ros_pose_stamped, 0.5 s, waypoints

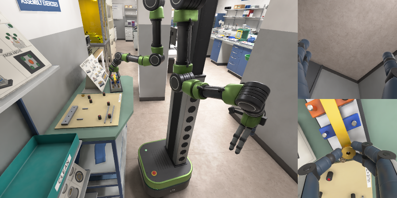R 374 -441 100, -1 1 -100, -95 30 1, 14, tips 0 -16 145, 12 15 146, -12 15 146. L -59 576 210, -4 6 -100, -95 -33 2, 126, tips 0 75 145, 12 -74 147, -12 -74 147. Base. Camera 447 871 649, -26 -82 -51, -96 29 2
right_pose: {position: {x: 0.3741, y: -0.4415, z: 0.0998}, orientation: {x: 0.593, y: -0.806, z: -0.007, w: 0.001}}
right_gripper: {position: 0.0140}
right_thumb: {thumb_x: 0.0000, thumb_y: -0.0163, thumb_z: 0.1450}
right_index: {index_x: 0.0115, index_y: 0.0147, index_z: 0.1465}
right_middle: {middle_x: -0.0115, middle_y: 0.0150, middle_z: 0.1460}
left_pose: {position: {x: -0.0587, y: 0.5760, z: 0.2096}, orientation: {x: -0.813, y: 0.581, z: 0.035, w: 0.011}}
left_gripper: {position: 0.1261}
left_thumb: {thumb_x: 0.0000, thumb_y: 0.0752, thumb_z: 0.1454}
left_index: {index_x: 0.0115, index_y: -0.0741, index_z: 0.1465}
left_middle: {middle_x: -0.0115, middle_y: -0.0741, middle_z: 0.1465}
base: {forward: 0.0000, left: 0.0000, turn_left: 0.000}

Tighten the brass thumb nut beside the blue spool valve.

right_pose: {position: {x: 0.3743, y: -0.4413, z: 0.1013}, orientation: {x: 0.525, y: -0.851, z: 0.001, w: -0.002}}
right_gripper: {position: 0.0000}
right_thumb: {thumb_x: 0.0000, thumb_y: 0.0021, thumb_z: 0.1367}
right_index: {index_x: 0.0115, index_y: 0.0009, index_z: 0.1403}
right_middle: {middle_x: -0.0115, middle_y: 0.0028, middle_z: 0.1414}
left_pose: {position: {x: -0.0588, y: 0.5764, z: 0.2094}, orientation: {x: -0.813, y: 0.581, z: 0.035, w: 0.011}}
base: {forward: -0.0003, left: 0.0001, turn_left: 0.000}
